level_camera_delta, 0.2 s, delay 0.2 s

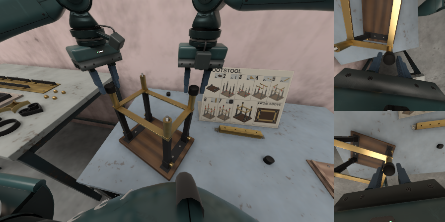R 85 183 309, 0 100 0, 100 0 -8, 39. L -183 183 320, 0 100 0, -63 0 -77, 39. Base. Head 8 42. Camera 490, 0 67 74, 100 0 0

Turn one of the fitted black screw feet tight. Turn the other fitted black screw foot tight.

R499500500500385500500 L501500500499386500500 B500500500
